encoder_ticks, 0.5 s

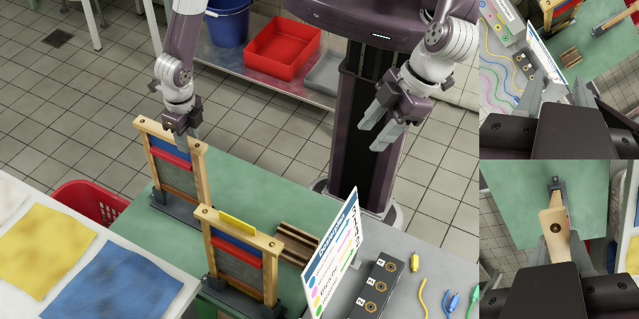R joints 7 52 20 77 2 31 -99, 513 -243 335, 0 2 -100, 100 1 0, 30. L joints 11 5 35 95 39 38 -82, 479 184 552, 29 -34 -90, -67 -74 7, 43. Torso joints 979. Base. Camera 1184 375 1305, -53 -38 -76, -53 85 -5
2132,2643,2278,2924,2069,2397,916,30,2175,2106,2448,3124,2487,2482,1120,43,979,0,0,2048

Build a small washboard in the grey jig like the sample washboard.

2131,2643,2281,2926,2069,2392,916,47,2176,2104,2448,3126,2487,2482,1119,43,979,0,0,2048
